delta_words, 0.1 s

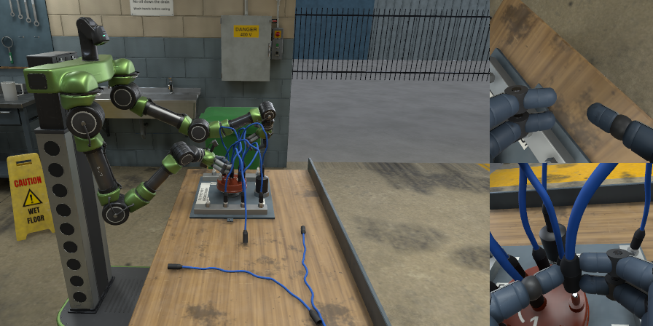R -47 587 1451, 90 42 9, 9 0 -100, 11, tips 0 -14 130, 12 14 128, -12 14 130. L 43 628 1797, -53 84 6, 71 41 57, 26, tips 0 22 130, 12 -21 130, -12 -21 130. Base. Camera 750, 0 36 93, 100 -1 0

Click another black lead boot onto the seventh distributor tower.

R right 1 down 1 near 1 tipaway 0 close 11t500513492i500489493m500484488 L right 0 open 1t500500500i500500500m500500500 B500500500
